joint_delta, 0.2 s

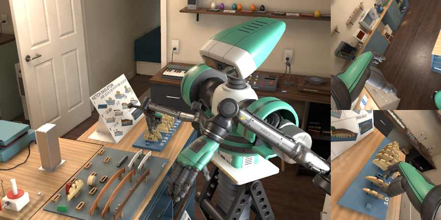R joints -25 23 60 91 -4 -92 80, 33 -710 83, -1 2 -100, -71 -70 0, 26, tips 15 26 125, 24 67 125, 7 67 125, -10 41 60, -22 41 54. L joints 50 88 -15 128 83 -94 46, 370 335 486, -1 0 -100, -99 -16 1, 96, tips 15 12 123, 21 -106 124, 4 -106 125, -12 -107 122, -28 -104 102. Torso joints 443. Base. Camera 772 1052 1074, -38 -82 -42, -91 42 -1

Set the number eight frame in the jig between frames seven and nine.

R497501502544505466483502t500499500i500502500m500501500r500498504l501499503 L500500500500500501500500 B500500500
